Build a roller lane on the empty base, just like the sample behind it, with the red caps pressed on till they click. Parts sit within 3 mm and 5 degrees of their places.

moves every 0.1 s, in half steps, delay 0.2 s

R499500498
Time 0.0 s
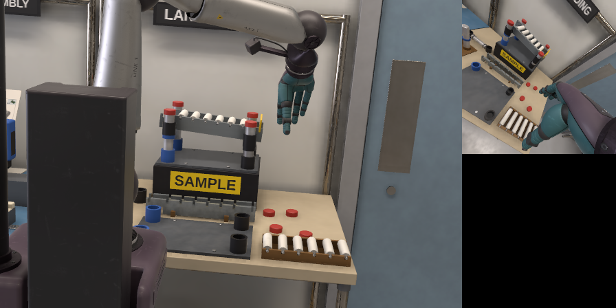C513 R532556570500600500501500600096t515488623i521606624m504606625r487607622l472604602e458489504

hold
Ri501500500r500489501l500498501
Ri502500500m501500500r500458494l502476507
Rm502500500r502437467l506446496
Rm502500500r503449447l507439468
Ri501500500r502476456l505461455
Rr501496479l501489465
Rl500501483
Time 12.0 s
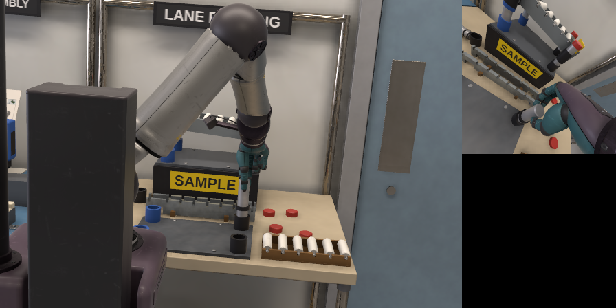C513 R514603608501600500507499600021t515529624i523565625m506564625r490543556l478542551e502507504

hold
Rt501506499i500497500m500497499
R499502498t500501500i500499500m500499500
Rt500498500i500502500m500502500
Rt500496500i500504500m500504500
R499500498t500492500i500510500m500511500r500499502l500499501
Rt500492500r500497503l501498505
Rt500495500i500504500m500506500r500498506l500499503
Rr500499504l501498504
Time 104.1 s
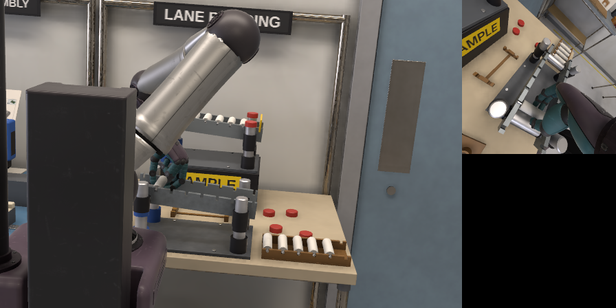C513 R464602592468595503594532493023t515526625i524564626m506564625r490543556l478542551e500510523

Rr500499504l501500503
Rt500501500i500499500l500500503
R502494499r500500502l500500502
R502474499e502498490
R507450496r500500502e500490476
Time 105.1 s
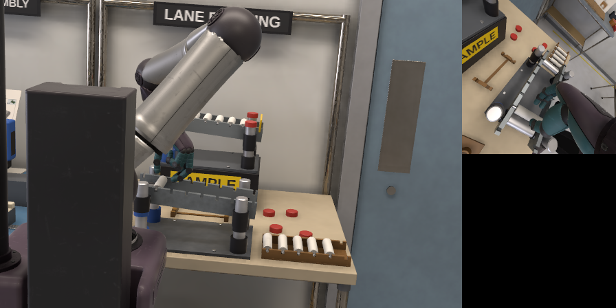C513 R469594591468595503594532493030t515524625i524569626m506569625r490540565l478540559e501508517

R646506473500498497500e534522433
R648510472500500494500e534524439
R648514472e532528446
R646514473500500494500e530530452
R646516473e530532458
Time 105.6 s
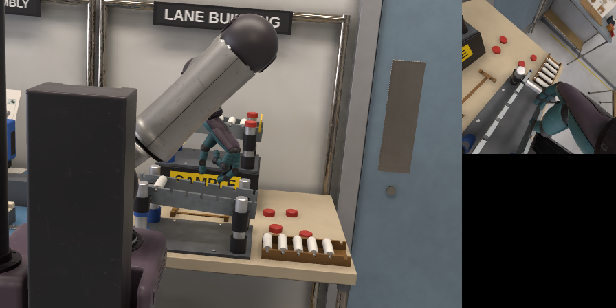C513 R497592587469595502595531493030t515524625i524569626m506569625r490540566l479539560e508511502

R648514475e529534464
R648516475499500496500e529536469
R646518473e529538475
R644524473500500494500e531540481
R641532473e534544487
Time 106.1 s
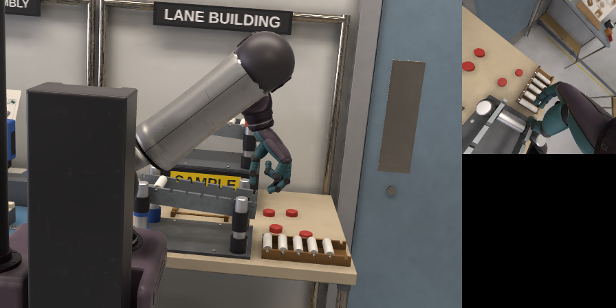C513 R530596582471596502595529493030t515524625i524569626m506569625r490540566l479539560e515520493

R635544475e536548493
R622562479500498497500e538554498
R606582482499498496500e538560504
R576600487e536560508
R549610492e533558511
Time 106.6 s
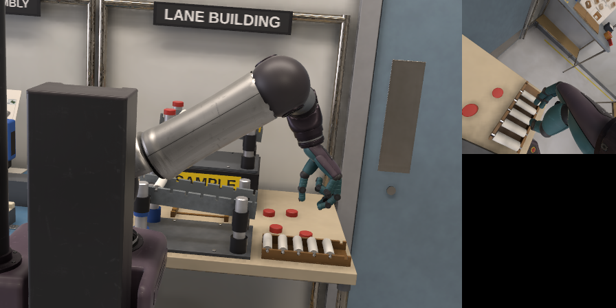C513 R555602577472596502596528494030t515524625i524569626m506569625r490540566l479539560e521527491

R523602496e526550509
R506586498e521540509
R499564498
R497542500
R497524500
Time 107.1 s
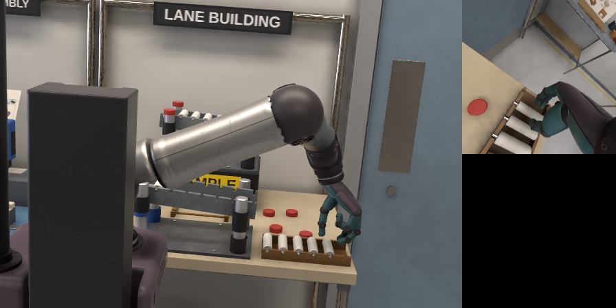C513 R566623575474596501596526494030t515524625i524569626m506569625r490540566l479539560e528539493

hold
hold
hold
hold
R499498498
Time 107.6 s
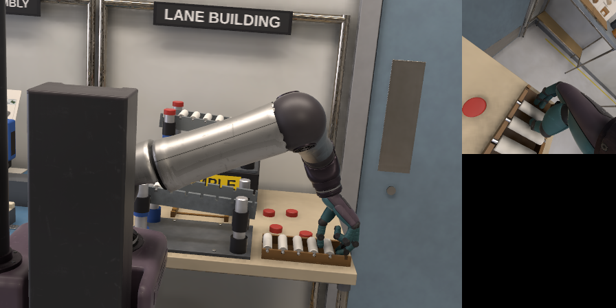C513 R566628576474597501596526494030t515524625i524569626m506569625r490540566l479539560e529541493

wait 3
R496500501t500506500i500493500m500495500
R493500501
R493502501t500506500i500493500m500495500
Rt500505500i500493500m500495500
R497500500t500500499i500498499m500495500
R497500500t500502499i500496499m500499500
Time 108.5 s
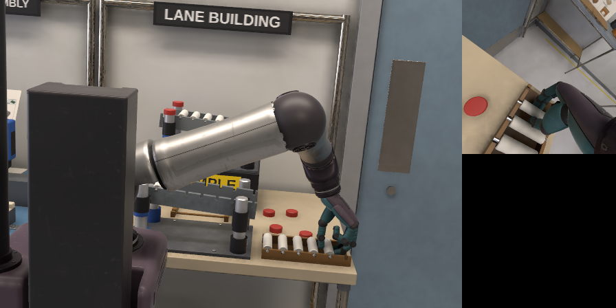C513 R566629576474597501596526494020t515529625i524563626m506564625r490540566l479539560e529541494

Rt500507498i499495498m500499499l500500499
Rt501512497i499493498m500497498r500500497l500500498
Rt501515497i499492498m500495498l501500497
R497496500t501514497
R497478500t501513497i498491498r500500497l501500497
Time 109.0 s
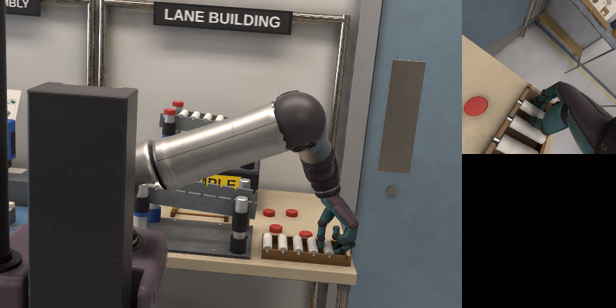C513 R566629576474597501596526494017t515530624i524562626m506563625r490540564l479539558e529541494

R496454498i498491497e491482492
R487422501r500500497l500500497e484468488
R476398503e475454487
R456386507r499500497l500500498e468442488
R434386510501500502500e464436492
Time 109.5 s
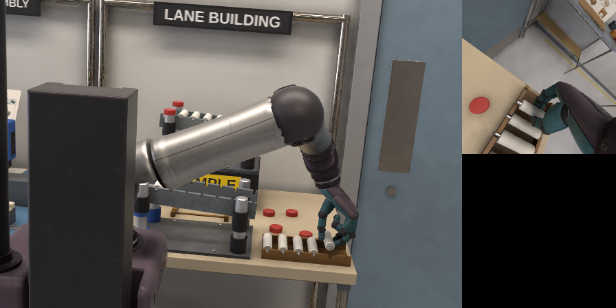C513 R565621576474597501596526494017t515530625i524561626m507563625r491540560l479539554e528538493

R411398514500500503500e461438494
R394414515t502513496r500501499l500501499e462442499
R380432520500500503500e461448504
R372446521500500503500e465452509
R367458523501500504500m499495498r500501499l500501499e466456513
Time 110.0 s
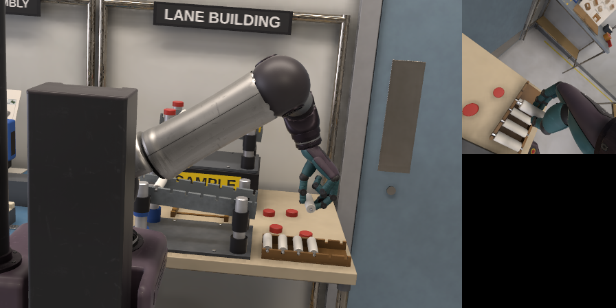C513 R550601578474596502596526494017t514530625i524561626m507563625r490540558l479540552e520526491

R364464523e469460519
R362470522500500506500e469464525
R361472520t503513497r500501499l500501499e470466529
R362472522e469468532
R362474522500500503500e469468538
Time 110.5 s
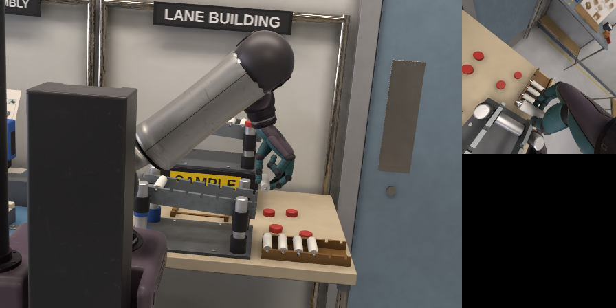C513 R520592584471596502596529494017t515530625i524561626m506562625r490541556l478541551e512516495

R362476522498500504500e470472542
R362480522500500506500e470474548
R364486520e471478552
R367496521e472480556
R375516518500498503500e476488564
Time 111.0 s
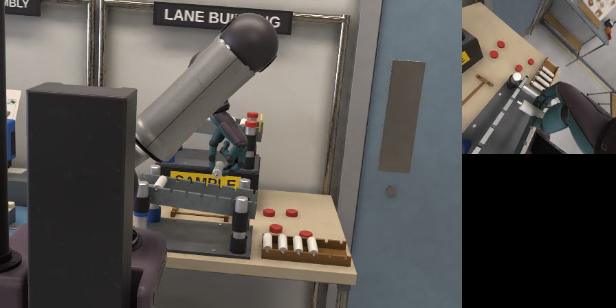C513 R495588588470595502595530494017t515530625i524561626m506562625r490542556l478542551e507511501

R388536518e483498568
R423552512500500503500
R456554507
R482540500
hold
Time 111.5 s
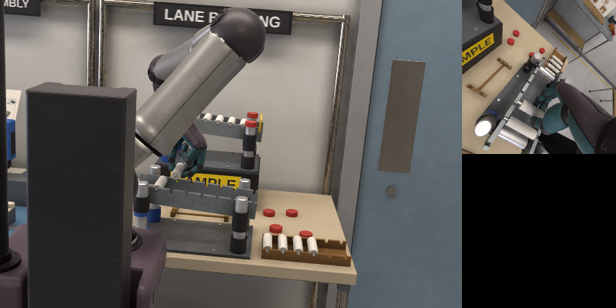C513 R473593592468595502595532494017t515530625i524561626m506562625r490542556l478542551e502508514

R499508498
hold
hold
hold
R500498497
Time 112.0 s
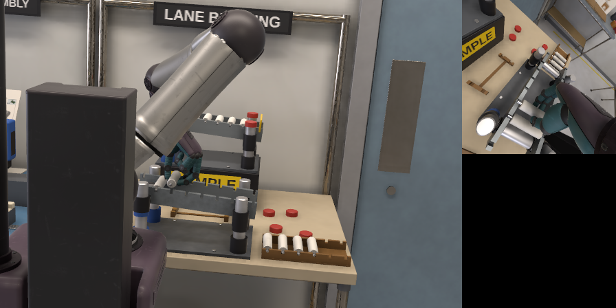C513 R472597592468595502594532494017t515530625i524561626m506562625r490542556l478542551e502509517

hold
R502498496
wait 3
R502508496503500500500
R503518495
R503526495503502500500e511508504
R503526497
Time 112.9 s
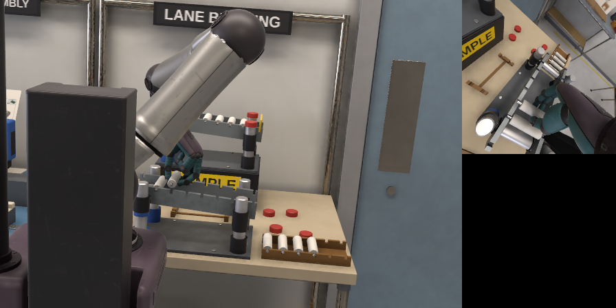C513 R472598592468595502594532494017t515530625i524561626m506562625r490542556l478542551e502509517

R502520499
hold
hold
hold
Rt501510497i499495498m500497498r500501500
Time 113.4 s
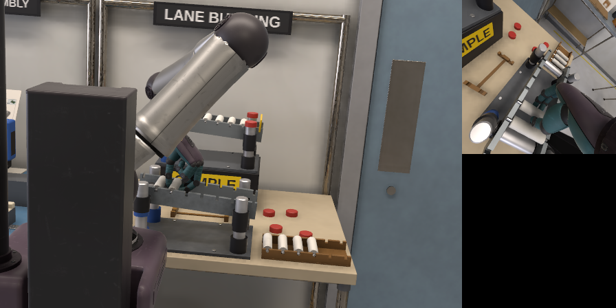C513 R473602591468595503594532494017t515529625i524561626m506562625r490542556l478542551e504511518

Rt500504499i500498499m500499499
Rt500499500i500501500m500501500r500499500
Rt500497500i500503500m500504501r500499500
Rt500495500i500505500m500506501
Rt500495500i500509500m500507501r500499504l500499503
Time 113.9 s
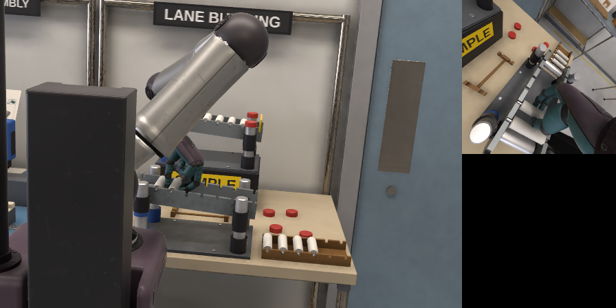C513 R473602591468595503594532493020t515527625i524562626m506562625r490542556l478542551e504511518

Rt500497499i500506500m500504500
Rr500499507l501498506
R499498498l501499503
Rt500498500r500499503
Rr500500502l500500502
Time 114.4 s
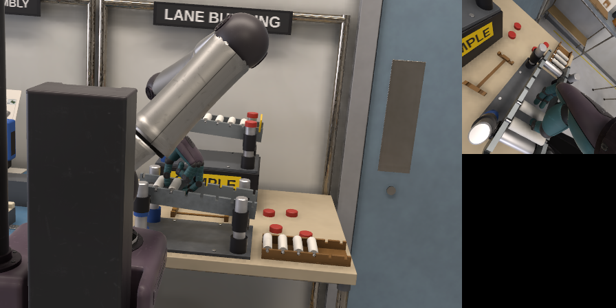C513 R473602591468595503594532493030t515524624i524570625m506569625r491540562l478540555e504511518

Rr500500502
R500494497
R500476497t500498501r499500502l500500502
R506454498
R533442492t500500501e497488457
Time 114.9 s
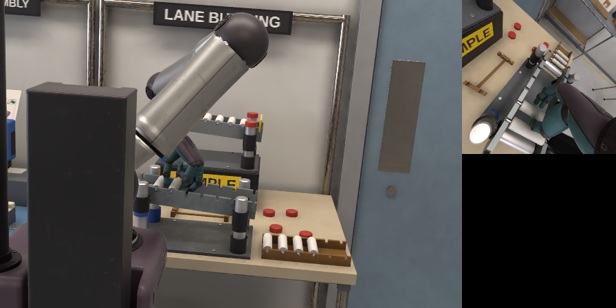C513 R473602591468595503594532494031t515524624i524570625m506569625r491540565l478539558e504511518

R569442485500500497500t500502500e508494440
R604460479e519504430
R627480475e525512431
R636496474500500497500e529518435
R639506471499498496500e530522443
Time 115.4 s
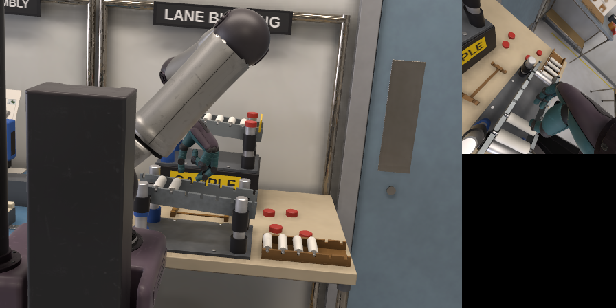C513 R484592589469595503595532494030t515524625i524570625m506569625r490540566l478539559e504509509

R639512471e529526448
R639516471499500496500e527528455
R639516471499500496500e527530461
R638516473e528532465
R638520473499500496500e530534471
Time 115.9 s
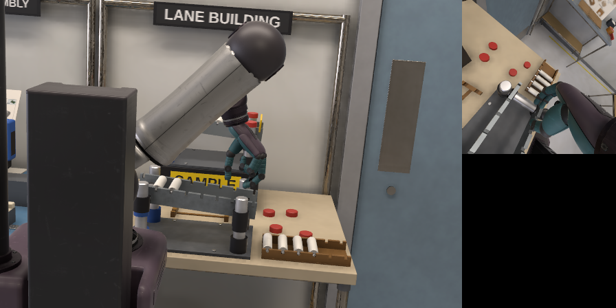C513 R512594584470595502595530494030t515524625i524570625m506569625r490540566l478539559e510513497

R635526473499500496500e530536477
R631538474500500494500e532540482
R627548475e534544487
R612566477499500496500e537550494
R598582481e538554501
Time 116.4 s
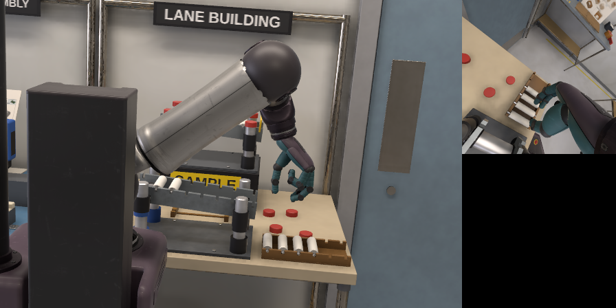C513 R542600579472596502596528494030t515524625i524570625m506569625r490540566l478539559e518523491

R568598486e536556505
R543606492500500497500e535554510
R517598496e528546510
R506584498e522538510
R499562498
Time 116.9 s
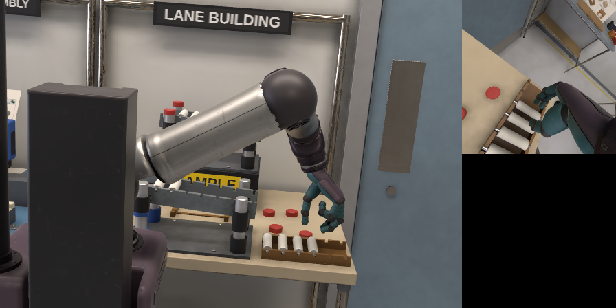C513 R557617576473596501596527494030t515524625i524570625m506569625r490540566l478539559e524532492

R499544498
hold
R497510500
hold
hold
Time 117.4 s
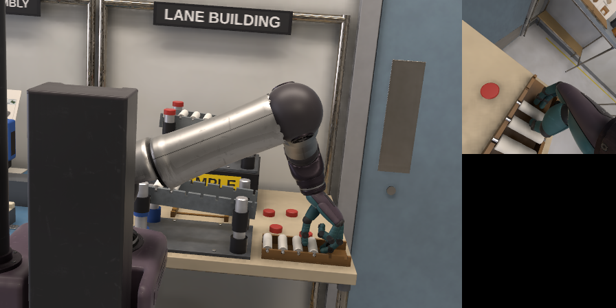C513 R557628576474597501596526494030t515524625i524570625m506569625r490540566l478539559e527537494

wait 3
R497500500
hold
hold
R494500500t500505500i500495500m500495500
R493502501
R493502501t500505500i500494500m500495500
R496502501t500504500i500494500m500495500
Rt500502500i500494500m501500500
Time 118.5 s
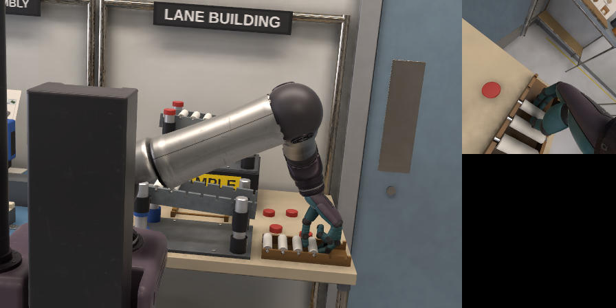C513 R556629576474597501596526494020t515529624i524565626m506565625r490540566l478539559e527537494

Rt501503499i499498499m500499499r500500499
Rt501508497i499497498m500497498r500500498l501500499
Rt501512497i499495498m500494498r500500497l501500497
Rt501511497m500495498r500500497
R497496500m500495498r500500497l501500497
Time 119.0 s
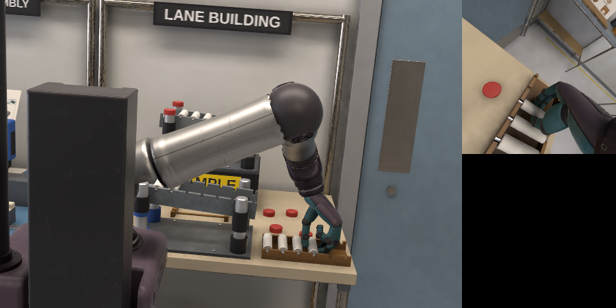C513 R556629577474597501596526494018t515531624i524564625m506564625r490540565l479539559e527537494

R497476500r500500497
R494452500i499494498r500500497l500501498e489480491
R487416501e480462486
R473392502r500501497l500500498e470450484
R451380508l500501498e463440487
